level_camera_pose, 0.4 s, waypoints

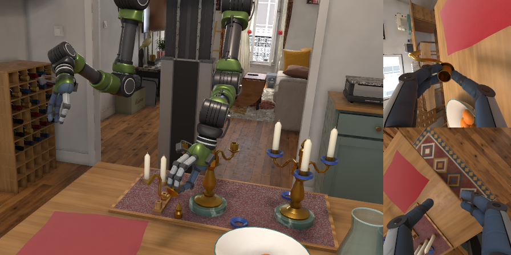R -433 378 1243, -13 94 -32, -63 17 76, 51, tips 0 -35 145, 12 33 146, -12 33 146. L -14 464 945, -52 55 -65, 31 83 46, 16, tips 0 15 144, 12 -18 147, -12 -19 146. Base. Camera 632, 2 30 96, 100 -6 0
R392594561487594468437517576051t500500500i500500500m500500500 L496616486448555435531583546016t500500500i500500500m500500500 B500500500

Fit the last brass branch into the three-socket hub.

Ri500499500m500499500 L506613479434561456565576507001t500479490i500521491m500520491
